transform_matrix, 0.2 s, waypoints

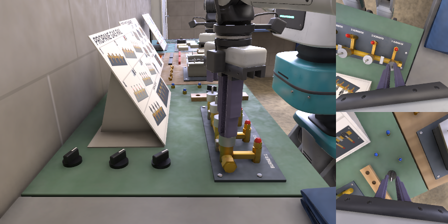R 313 -228 59, 0 0 -100, -59 -80 0, 26. L 339 274 83, 0 0 -100, -41 91 0, 13. Base. Camera 431 757 316, 5 -93 -37, -100 -4 -3
right matrix: 0.804 -0.594 0.003 0.313 -0.594 -0.804 -0.001 -0.228 0.003 -0.001 -1.000 0.059; gripper: 0.026
left matrix: -0.914 -0.406 0.004 0.339 -0.406 0.914 0.001 0.274 -0.004 -0.001 -1.000 0.083; gripper: 0.013
base: 0.000 0.000 0.000

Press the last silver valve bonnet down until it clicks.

right matrix: 0.804 -0.594 0.002 0.313 -0.594 -0.804 -0.001 -0.228 0.002 0.000 -1.000 0.059
left matrix: -0.914 -0.406 0.000 0.340 -0.406 0.914 0.000 0.274 0.000 0.000 -1.000 0.072
